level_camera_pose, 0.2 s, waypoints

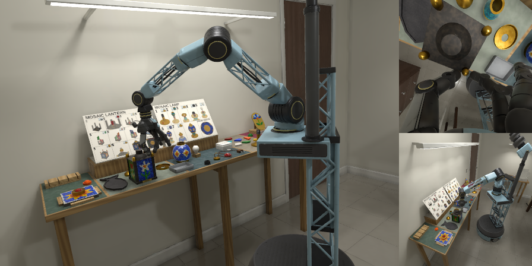R -284 341 1344, 3 100 4, 55 -5 83, 19, tips 0 -22 176, 30 109 168, 0 20 177, -30 109 168. Base. Camera 502, -2 20 98, 100 9 0
R429585586503600504555495583019t500500500i500500500m500500500r500500500 B500500500

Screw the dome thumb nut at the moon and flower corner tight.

R429585586501600508515492599021t500499500i500513490m500501501r500514490
